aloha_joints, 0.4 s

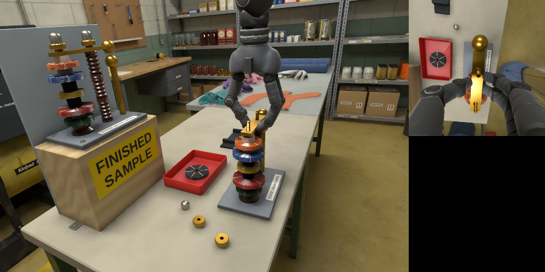R joints -6 128 -5 129 -56 21 -23, 504 -540 1083, 0 -1 -100, -93 36 0, 18, tips 0 -20 175, 15 20 178, -15 20 177. Torso joints 703. Base. Camera 560 31 1306, 11 -91 -41, -99 -8 -8
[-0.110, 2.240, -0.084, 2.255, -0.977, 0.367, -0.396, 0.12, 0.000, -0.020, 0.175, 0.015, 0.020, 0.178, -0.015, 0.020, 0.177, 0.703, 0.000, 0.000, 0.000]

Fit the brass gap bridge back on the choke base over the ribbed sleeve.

[-0.117, 2.237, -0.084, 2.257, -0.974, 0.356, -0.394, 0.02, 0.000, 0.004, 0.164, 0.015, -0.002, 0.168, -0.015, -0.001, 0.169, 0.703, 0.000, 0.000, 0.000]
